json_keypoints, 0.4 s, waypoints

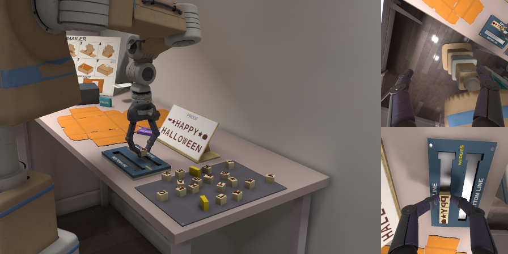R 382 -170 38, 0 0 -100, -87 48 0, 16, tips 0 -16 145, 0 17 146. L 282 203 368, 0 0 -100, 0 -100 0, 126, tips 0 75 146, 0 -74 147. Base. Camera -636 -821 515, 85 41 -32, 44 -90 1
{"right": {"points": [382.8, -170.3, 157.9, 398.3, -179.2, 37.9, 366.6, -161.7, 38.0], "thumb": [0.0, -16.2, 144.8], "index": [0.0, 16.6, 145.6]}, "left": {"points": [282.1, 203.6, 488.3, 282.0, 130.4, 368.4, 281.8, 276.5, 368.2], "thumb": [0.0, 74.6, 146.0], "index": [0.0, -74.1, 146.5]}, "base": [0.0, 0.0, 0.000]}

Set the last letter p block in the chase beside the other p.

{"right": {"points": [383.6, -166.7, 147.4, 393.8, -172.7, 27.5, 374.6, -162.1, 27.3], "thumb": [0.0, 6.5, 133.6], "index": [0.0, -16.7, 127.2]}, "left": {"points": [282.1, 204.3, 488.2, 282.1, 131.1, 368.3, 281.9, 277.2, 368.1]}, "base": [0.0, 0.1, 0.001]}
